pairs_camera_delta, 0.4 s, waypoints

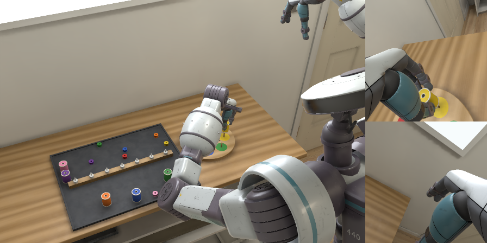R 434 -365 1591, -1 76 65, -36 -60 71, 119, tips 21 -14 152, 30 130 154, 6 130 155. L 191 8 1812, -2 77 64, -40 58 -71, 24, tips 21 -36 153, 34 -79 154, 9 -82 154. Camera 1272, 1 -77 -64

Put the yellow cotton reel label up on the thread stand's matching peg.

R: position x=-1 y=+0 z=+0 thumb thumb_x=+0 thumb_y=+0 thumb_z=+0 | L: position x=-2 y=+9 z=+8 rotation rx=+0.1 ry=+0.0 rz=+0.0 grip=-16 thumb thumb_x=+0 thumb_y=-16 thumb_z=-4 index index_x=-1 index_y=+5 index_z=-1 middle middle_x=+0 middle_y=+9 middle_z=-4
